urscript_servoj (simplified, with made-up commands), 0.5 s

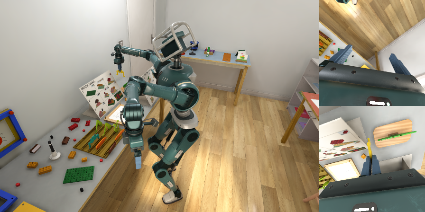R joints 118 89 -107 76 -93 102 24, 354 -628 259, -1 -1 -100, -61 -79 1, 5. L joints 112 1 85 80 68 98 97, 390 545 364, 0 0 -100, 0 100 0, 110. Torso joints 397. Base. Camera 449 1056 932, -24 -80 -55, -96 27 3
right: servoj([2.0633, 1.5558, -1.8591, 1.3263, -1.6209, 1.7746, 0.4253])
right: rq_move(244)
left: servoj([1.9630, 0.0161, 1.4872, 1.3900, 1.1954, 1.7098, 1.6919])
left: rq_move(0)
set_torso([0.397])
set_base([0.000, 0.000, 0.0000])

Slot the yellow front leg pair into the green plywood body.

right: servoj([2.0642, 1.5560, -1.8583, 1.3297, -1.6219, 1.7763, 0.4282])
right: rq_move(255)
left: servoj([1.9625, 0.0191, 1.4882, 1.3870, 1.1960, 1.7097, 1.6924])
set_base([-0.033, -0.051, 0.0022])
